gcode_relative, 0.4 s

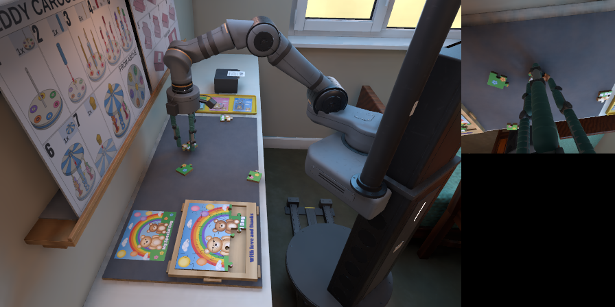R 450 425 43, -1 0 -100, 100 -2 -1, 46. Base. Camera -301 779 633, 64 -46 -61, -58 -82 1

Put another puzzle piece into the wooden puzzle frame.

G91 G1 X-13.6 Y3.5 Z3.9 A0.0 B0.0 C1.5 S36.1
